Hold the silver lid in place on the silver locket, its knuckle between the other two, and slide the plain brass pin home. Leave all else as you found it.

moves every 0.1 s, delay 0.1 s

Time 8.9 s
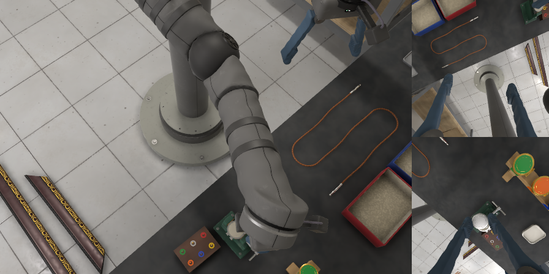C566 R527694285502599511508511401036e507646358 L560650362500600500401500487124e610600428

R490503499
R482506499
R477511499
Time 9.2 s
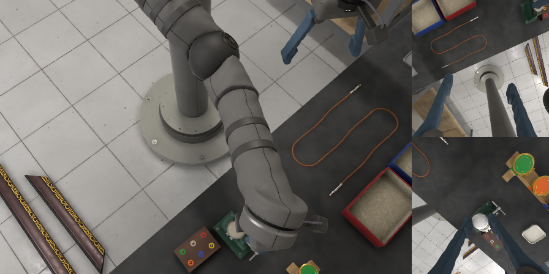C566 R526695285502599511508511401036e506647358 L560650362500600500401500487124e610600428

R480514499
R486515500
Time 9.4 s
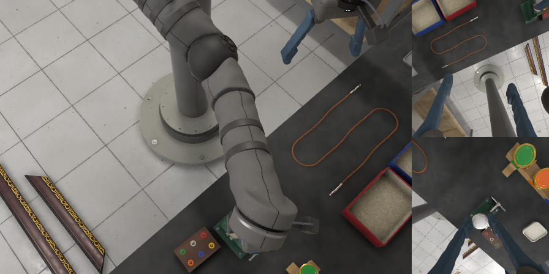C566 R522696285502599511508511401036e506649359 L560650362500600500401500487124e610600428

R492514500
R497510500
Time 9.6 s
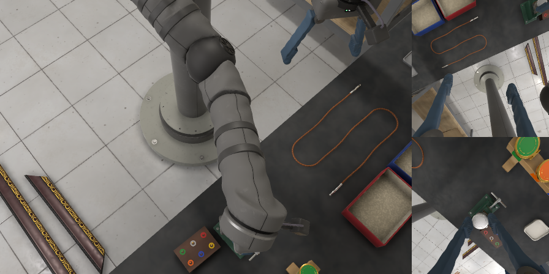C566 R520699285502599511508511401036e505651359 L560650362500600500401500487124e610600428

R499507500
hold
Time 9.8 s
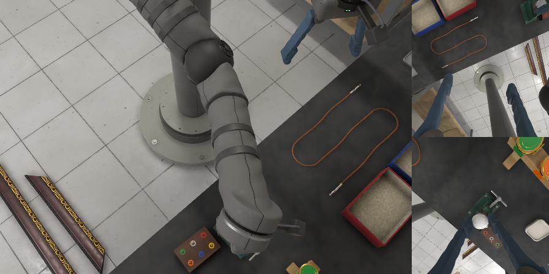C566 R519701285502599511508511401036e504652359 L560650362500600500401500487124e610600428

R501502499
hold
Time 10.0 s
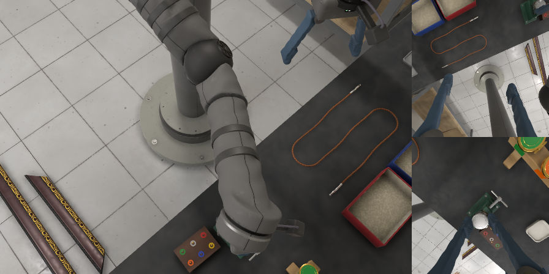C566 R519701285502599511508511401036e504652359 L560650362500600500401500487124e610600428

R502501499
R502501499
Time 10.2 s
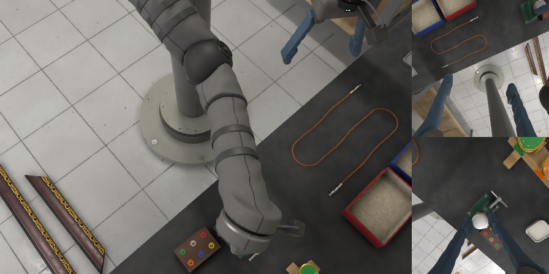C566 R519701285501599511508511401036e504652359 L560650362500600500401500487124e610600428

R502500498
hold
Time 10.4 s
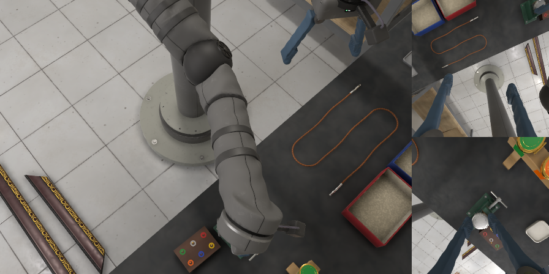C566 R520701285501599511508511401036e504652358 L560650362500600500401500487124e610600428

hold
hold
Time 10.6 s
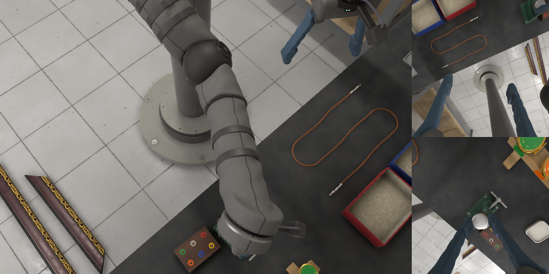C566 R520701285501599511508511401036e504652358 L560650362500600500401500487124e610600428

R500501499497499499500
R499502499495499499500
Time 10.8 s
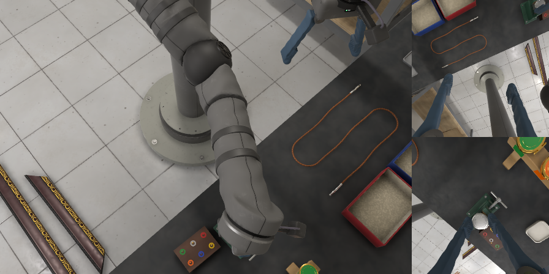C566 R520701285501599511507511401036e504652358 L560650362500600500401500487124e610600428

R499503500493499499500
R499503500493500499500
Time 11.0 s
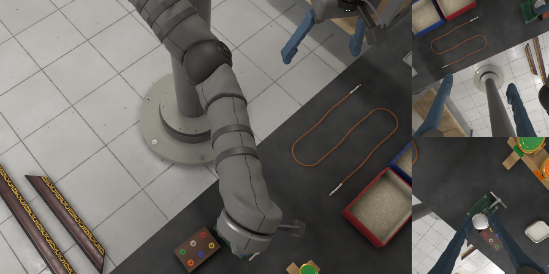C566 R519702285502600508508508401036e504654361 L560650362500600500401500487124e610600428

R500503501
R501503501497500500500
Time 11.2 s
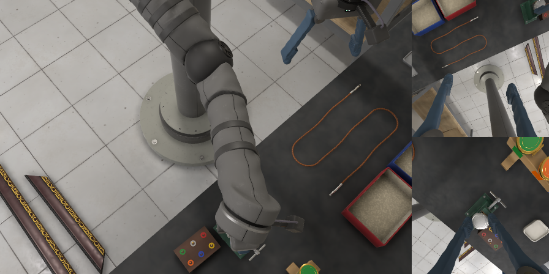C566 R519702285503600504508503400036e505657363 L560650362500600500401500487124e610600428

hold
hold
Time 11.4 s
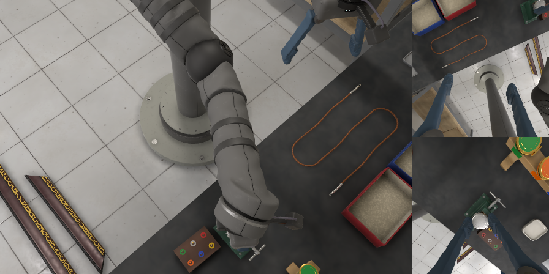C566 R519702285503600502508502400036e505657363 L560650362500600500401500487124e610600428

hold
R500501501
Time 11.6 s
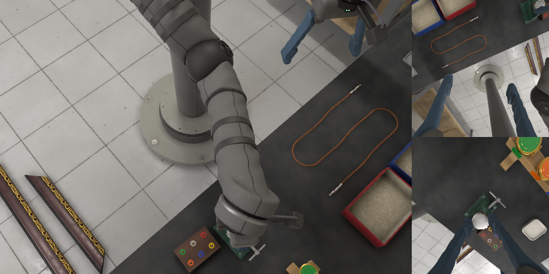C566 R519702285503600502508501400036e505658363 L560650362500600500401500487124e610600428

R500500501
hold
R501501501
hold
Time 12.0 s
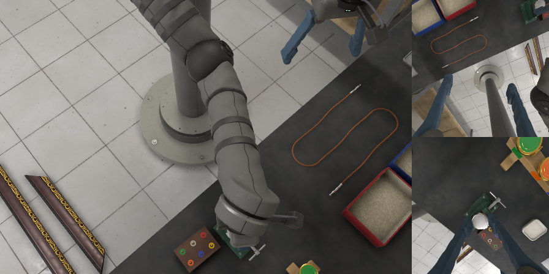C566 R519702285503600502508502400036e505657364 L560650362500600500401500487124e610600428

hold
R500502500
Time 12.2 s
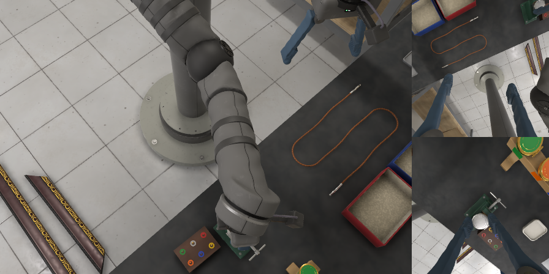C566 R520702285502600502508502400036e505658364 L560650362500600500401500487124e610600428

hold
hold
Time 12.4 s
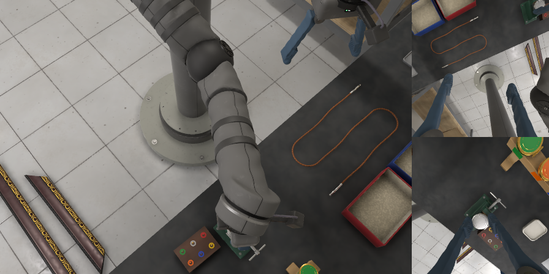C566 R520702285502600502508502400036e505658364 L560650362500600500401500487124e610600428

R499502500501500500509
hold
hold
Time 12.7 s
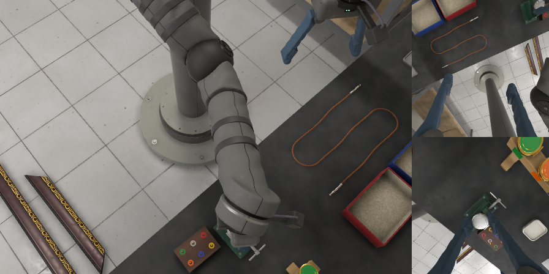C566 R520702285503600502508502400036e505657363 L560650362500600500401500487124e610600428

R500501500500500500500
R499500500500501500500
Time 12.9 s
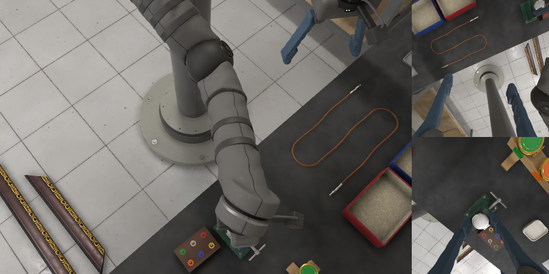C566 R520702285503600502508502400045e505657363 L560650362500600500401500487124e610600428

R497493499500504500500
R493487498500509500465
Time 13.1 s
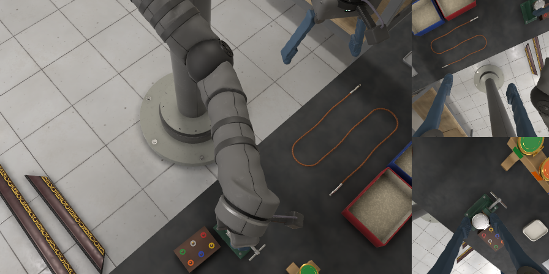C566 R519702285503600502508502400045e505657363 L560650362500600500401500487124e610600428

R489484496500514500500
R485486495500519501500
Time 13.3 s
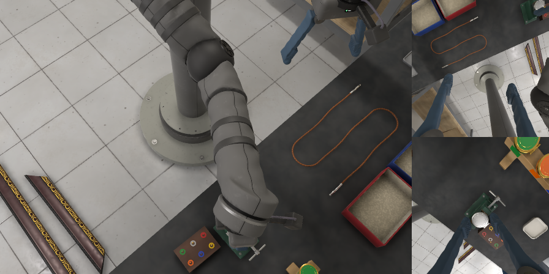C566 R518700285503600502502502400045e506656363 L560650362500600500401500487124e610600428

R481491494500521501500
R478494493499522501500e496499496
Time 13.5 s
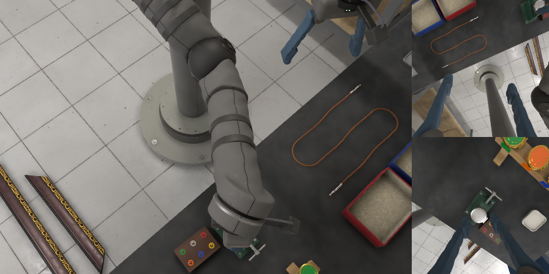C566 R516698284503600502492502400043e506654363 L560650362500600500401500487124e610600428

R476498493499523501500
R475502492500523501500
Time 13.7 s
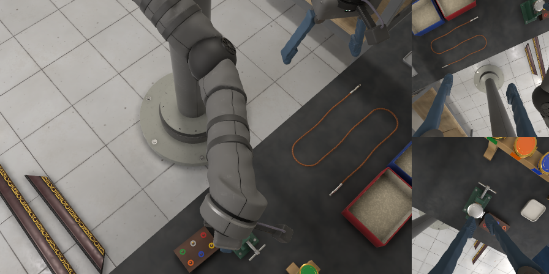C566 R512697283503600501479502402010e505655362 L560650362500600500401500487124e610600428

R475505492500523501500
R475507492500523501500
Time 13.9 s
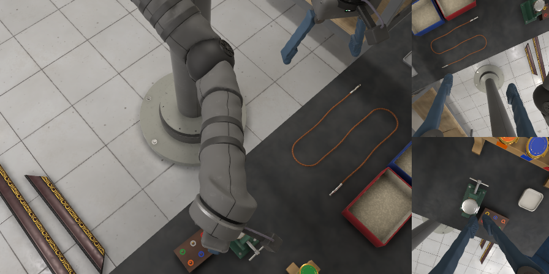C566 R508697281502600501466501406010e504655361 L560650362500600500401500487124e610600428

R476510493500523502500
R478513493500523502500
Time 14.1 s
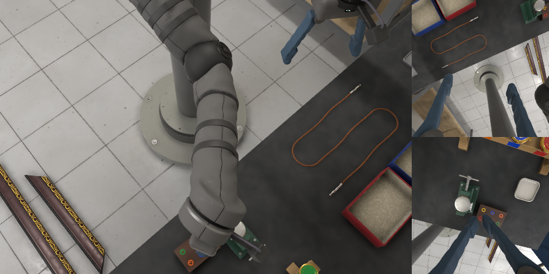C566 R504698280502600500454501411010e503655360 L560650362500600500401500487124e610600428

R481516494500523501500
R484518495500523501500
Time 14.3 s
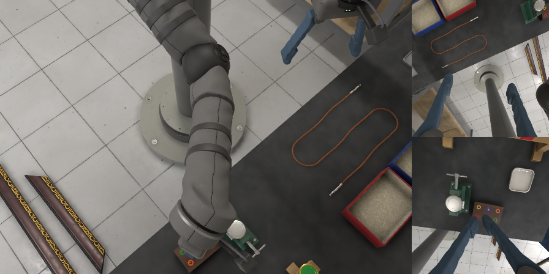C566 R500701279501600500443501418010e502656360 L560650362500600500401500487124e610600428

R489518497500521501500
R493517498500518501500
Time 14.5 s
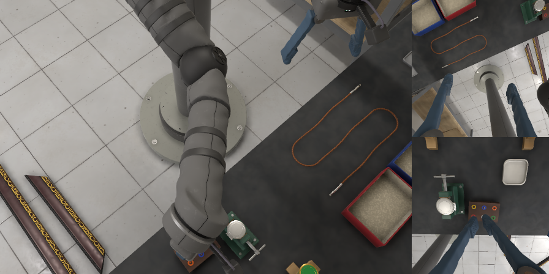C566 R498703278501600500432501426010e501657359 L560650362500600500401500487124e610600428

R496512499500512501500
hold
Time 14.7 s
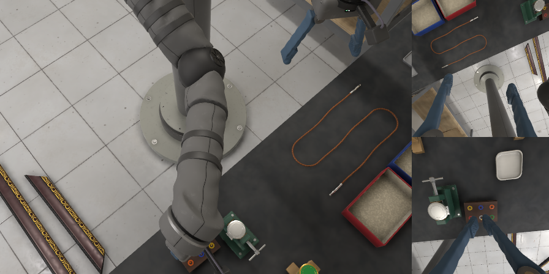C566 R497706278500600501425500433010e500658359 L560650362500600500401500487124e610600428

hold
hold
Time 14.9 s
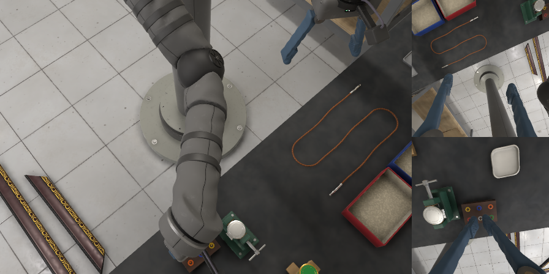C566 R496707278500600501423500436010e500658359 L560650362500600500401500487124e610600428

hold
R501505500
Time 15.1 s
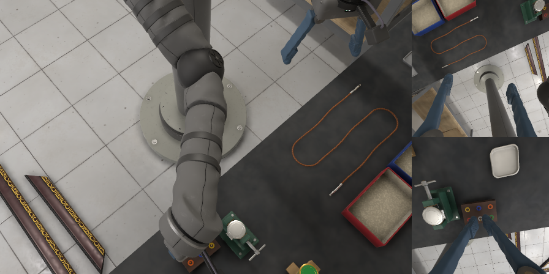C566 R496707278500600500423500436010e500658359 L560650362500600500401500487124e610600428

R501510500
R501513500
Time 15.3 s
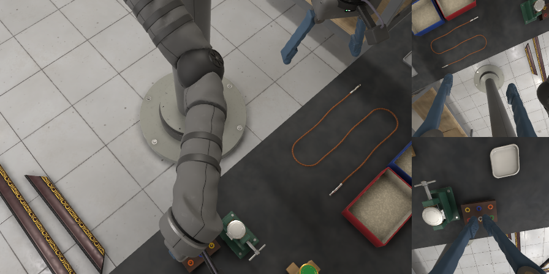C566 R496709278500600500423500436010e500659360 L560650362500600500401500487124e610600428

R500514500
R500512500
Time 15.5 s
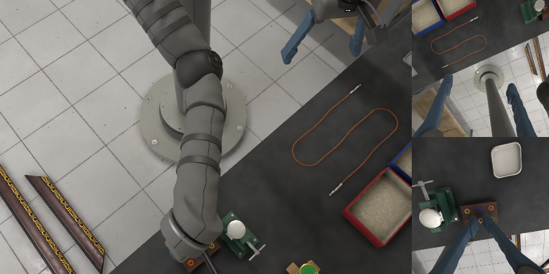C566 R497711278500600501423500436010e499660360 L560650362500600500401500487124e610600428

R500510500
R500507500
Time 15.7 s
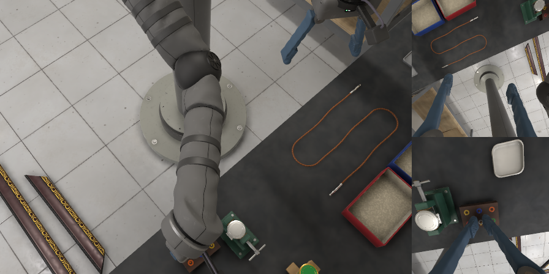C566 R496713278500600501423500436010e498661360 L560650362500600500401500487124e610600428

hold
hold
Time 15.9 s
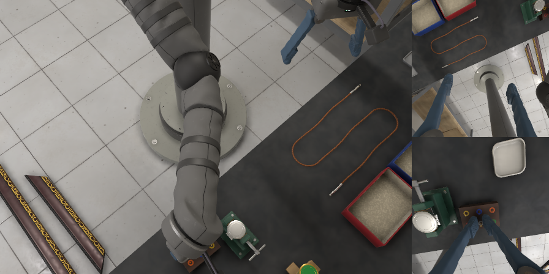C566 R497714278500600501423500436010e498661360 L560650362500600500401500487124e610600428

R500501500
R500501500500500500496
hold
